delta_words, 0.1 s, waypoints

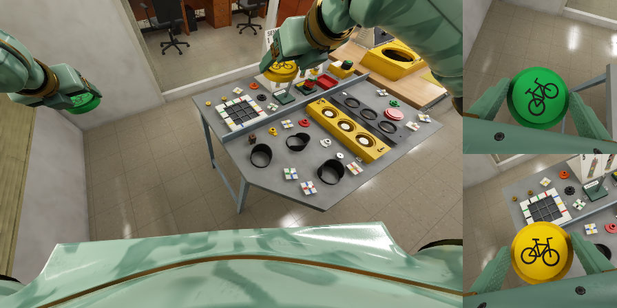R 117 193 370, -19 76 62, 96 0 30, 82. L -411 271 346, -31 77 56, 87 0 49, 81. Base. Camera 589, 0 85 53, 100 0 0

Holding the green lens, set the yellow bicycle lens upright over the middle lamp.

R left 1 tipaway 0 close 10 L right 0 tipaway 0 close 10 B488478509
